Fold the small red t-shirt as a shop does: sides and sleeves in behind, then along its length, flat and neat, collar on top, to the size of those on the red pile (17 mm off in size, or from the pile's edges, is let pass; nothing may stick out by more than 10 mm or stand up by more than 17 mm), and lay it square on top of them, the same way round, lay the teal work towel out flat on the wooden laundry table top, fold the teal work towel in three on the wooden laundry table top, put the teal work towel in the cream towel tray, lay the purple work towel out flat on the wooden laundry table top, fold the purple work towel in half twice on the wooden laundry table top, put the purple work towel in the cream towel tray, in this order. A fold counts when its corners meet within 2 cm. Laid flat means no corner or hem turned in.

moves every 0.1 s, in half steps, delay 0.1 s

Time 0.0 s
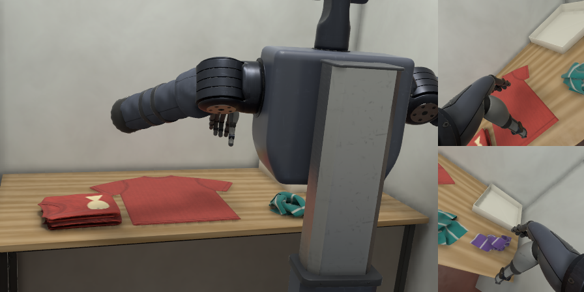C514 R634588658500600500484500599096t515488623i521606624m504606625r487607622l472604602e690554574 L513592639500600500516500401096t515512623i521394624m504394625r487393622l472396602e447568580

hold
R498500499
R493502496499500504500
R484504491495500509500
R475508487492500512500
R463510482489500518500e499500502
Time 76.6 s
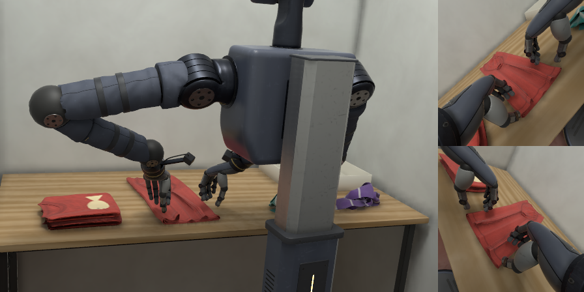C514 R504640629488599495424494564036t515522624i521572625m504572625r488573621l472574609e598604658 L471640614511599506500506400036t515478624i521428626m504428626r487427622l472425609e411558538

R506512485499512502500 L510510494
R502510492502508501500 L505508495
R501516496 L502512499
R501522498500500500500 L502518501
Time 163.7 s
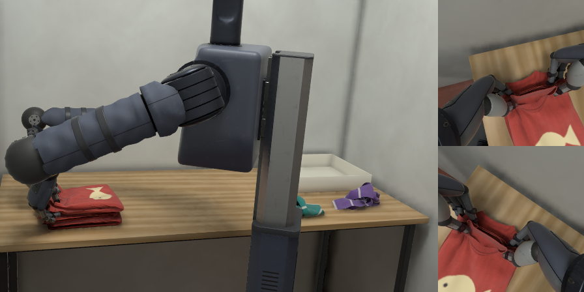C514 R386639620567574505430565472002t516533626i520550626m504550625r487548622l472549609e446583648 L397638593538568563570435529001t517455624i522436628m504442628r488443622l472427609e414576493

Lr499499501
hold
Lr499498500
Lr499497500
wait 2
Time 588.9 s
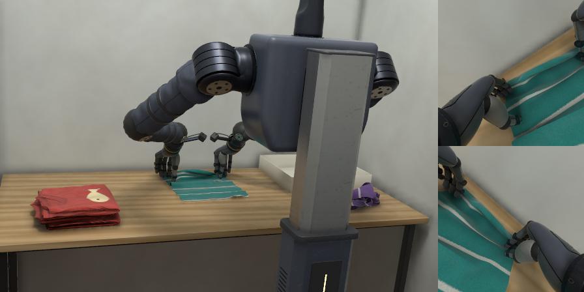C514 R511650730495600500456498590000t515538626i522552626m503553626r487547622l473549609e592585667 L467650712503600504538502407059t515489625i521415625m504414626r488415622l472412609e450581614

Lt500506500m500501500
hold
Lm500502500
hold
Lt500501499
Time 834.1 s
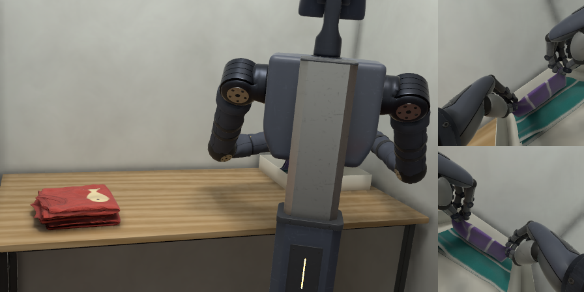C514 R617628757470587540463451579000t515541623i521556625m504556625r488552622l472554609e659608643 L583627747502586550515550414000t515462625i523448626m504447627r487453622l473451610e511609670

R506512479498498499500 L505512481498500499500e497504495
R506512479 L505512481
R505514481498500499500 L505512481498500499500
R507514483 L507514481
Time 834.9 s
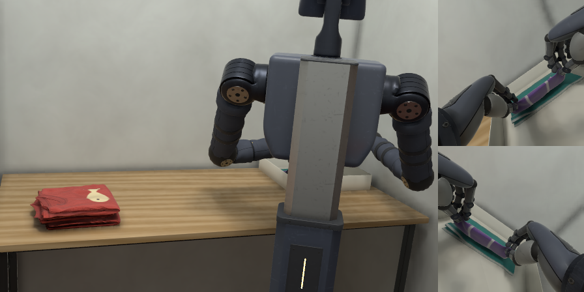C514 R619634749470588537462453580000t515541623i521556625m504556625r488552622l472554609e662612636 L585633738503588547515546413000t515462625i523448626m504447627r487453622l473451610e511612666

R504516485496500499500 L504516485
R504516486496500499500 L504514486496500499500
R503510490 L503510490
R502506494 L502506494
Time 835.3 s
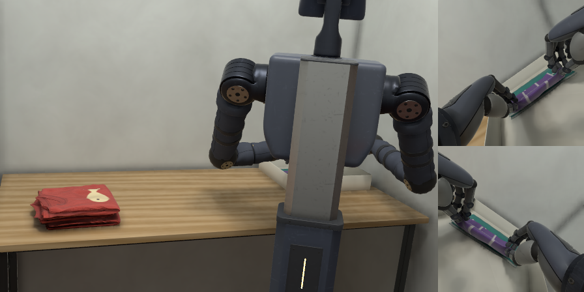C514 R620637746471589535462456581000t515541623i521556625m504556625r488552622l472554609e663612634 L586637735503589545515544412000t515462625i523448626m504447627r487453622l473451610e512613665

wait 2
R500500500
L500500500
hold
R501502498498500499500 L501502498
R502506494 L501506496498502499500
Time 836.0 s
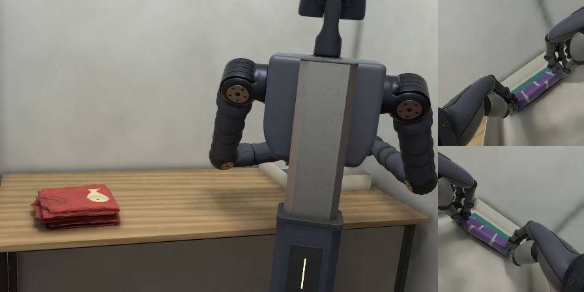C514 R620637746471589535462456581000t515541623i521556625m504556625r488552622l472554609e663613633 L586637735503589545515544412000t515462625i523448626m504447627r487453622l473451610e512613664

R504510493498500499500 L502512492
R503514488496500499500 L503514488496500499500
R503516488 L504516486
R503516488496498499500 L503516488496500499500
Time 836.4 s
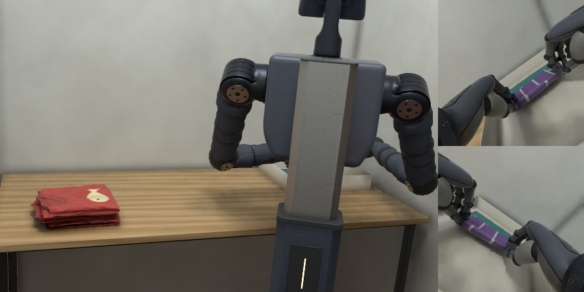C514 R621640744472590533461458582000t515541623i521556625m504556625r488552622l472554609e663613632 L587640733504590543515542411000t515462625i523448626m504447627r487453622l473451610e512614663

R503518488 L503516490496500499500e498500499
R503518490496500499500 L503516490496500499500
R503518490496500499500 L503516490496500499500
R503516490497500497500 L503518490496500499500
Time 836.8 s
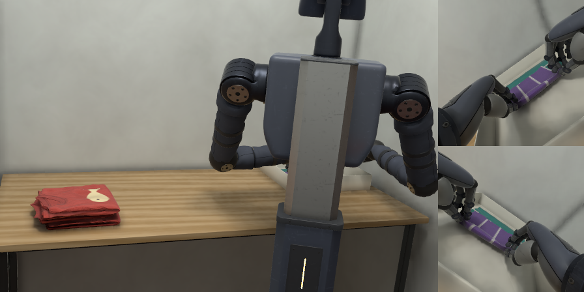C514 R622643742472591531461460583000t515541623i521556625m504556625r488552622l472554609e664613631 L587643731505591541515540410000t515462625i523448626m504447627r487453622l473451610e512615663

R502512492497500497500 L502514492496500499500
R501508496 L502508494
L501504498
hold
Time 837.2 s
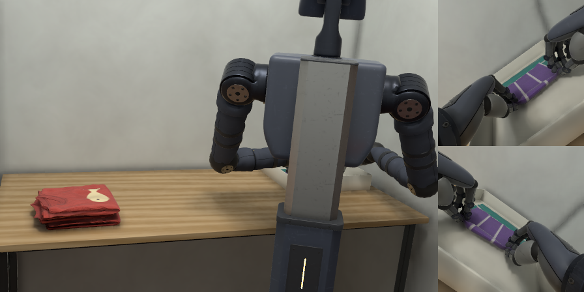C514 R622646740473592529460462584000t515541623i521556625m504556625r488552622l472554609e664614630 L588646729505592539516538409000t515462625i523448626m504447627r487453622l473451610e512615661

hold
hold
R502500499498500499500t500501499i500498500m500501500r500501500l500501500 L500500500498500499500t501483494i497510496m500505497r500498500l499499500
R502500499496500499500t500494501i500505501m500506501r499508501l499508501 L499500498496500499500t500495497i498500499m500497498r499491501l499494500
R503500497494500498500t500484501i500514501m500514501r499518501l499517501 L499500496494502498500t500511499i499485501m500484500r499482501l498481501
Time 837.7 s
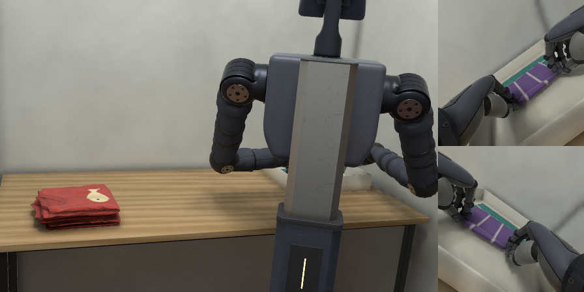C514 R622646740473592528460463584001t515540623i521556625m504557625r488553622l472555609e664613630 L588646729506592538516537408000t515461625i522447626m504446627r487452622l472450610e512615661

R504498495491498495500t500480501i500517500m500516500r500520500l501515501 L500498494492502498500t500519499i499484499m501485499r500472501l500478500
R502496492491498495500m500512500l500511500 L502496494490502497500t500521500i500480499m500484500r501480500l501483500
R502496492491498495500t500492500r501507499l501509499 L502498492488502499500t500512500i500488499r501491499
R502500492489498495500 L502498492486502498500t500504500i500494500r500498499l501494499
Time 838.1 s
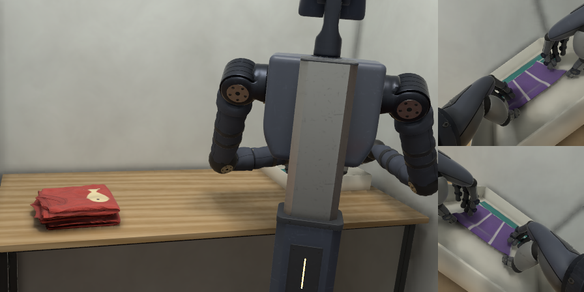C514 R623646738476594522458469586037t515521624i521573625m504573625r487573622l472572610e665612631 L588646727508594532515531406036t515480624i521428626m504428626r487426623l472428610e512615662

R504498495487498494500r500501500 L502498492486502496500r500500499
R502500494485498494500l500501500 L502498494486502496500
R502500494485498494500 L500502494485502496500
R502500494483498493500 L500502494482502497500
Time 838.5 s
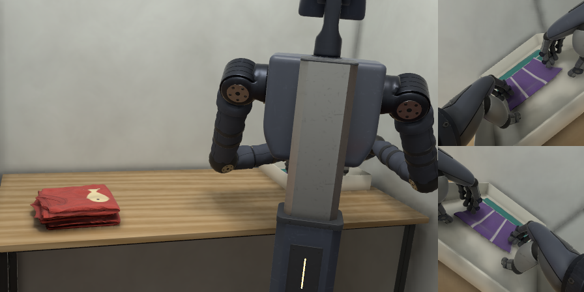C514 R624646737479597513456478587040t515519624i521574625m504574625r488575622l472577609e666611634 L589646726510597523514522403041t515481624i521425626m504425626r487425622l473423609e512615662

R504502495483498493500 L500502492482502497500
R504504495485498494500 L502502492484502498500
R504504493487498494500 L502504494486502496500
R504502495489496495500 L500504494488502497500
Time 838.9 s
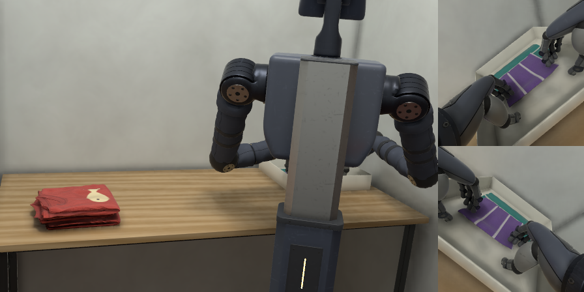C514 R625647735484599500454492588040t515519624i521574625m504574625r488575622l472577609e666608638 L589647723512599509513508401041t515481624i521425626m504425626r487425621l473423609e512615663

R503502497491496495500 L499504496490502497500
R501504496 L499504496
hold
R501502498 L501502498
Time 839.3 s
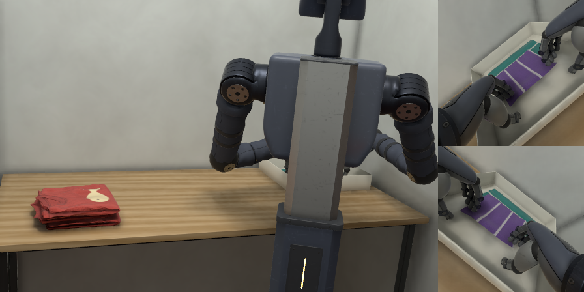C514 R625648734486599495452498588040t515519624i521574625m504574625r488575622l472577609e666607640 L589648722514599504512502401041t515481624i521425626m504425626r487425621l473423609e512615663

hold
R500496500 L500496500
R498490499504500501500 L500490500504500501500m500501499e498494508
R491482502509500505500 L507482506508500502500
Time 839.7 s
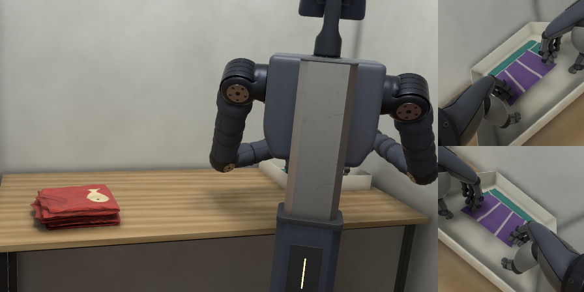C514 R625647734486599495452498588040t515519624i521574625m504574625r488575622l472577609e666607640 L589647722514599504512502401041t515481624i521425626m504425626r487425621l473423609e512615663

R484478504511500505500 L511478513512500503500
R483478516513500506500 L504478524516500502500
R486484529517502507500 L494482531518500503500m500499501
R487490540519502507500 L485490539517498505500
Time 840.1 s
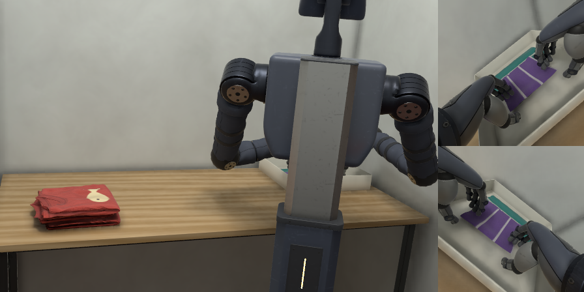C514 R623643736483599503452489587040t515519624i521574625m504574625r488575622l472577609e666608639 L590643725512598512512511401041t515481624i521425626m504426625r487425621l473423609e513613665

R487496542517502507500 L485494541517498505500
R487498540513502506500 L487498540515498504500
R489500534512502503500 L488502536512498503500
R491502526508502502500 L491504525508498502500
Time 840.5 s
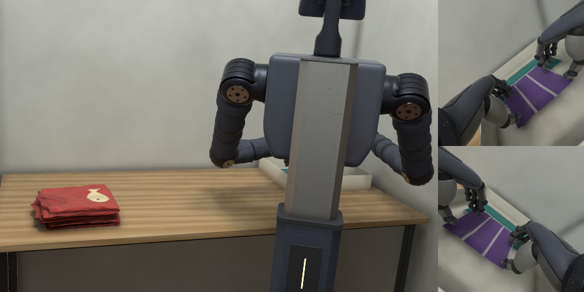C514 R620642745479597515454477586040t515519624i521574625m504574625r488575622l472577609e662608641 L587642735509597524512523404041t515481624i521425626m504425626r487425621l473423609e512612666

R496504515506502502500 L494504515506498502500
R498502506
hold
L500498500
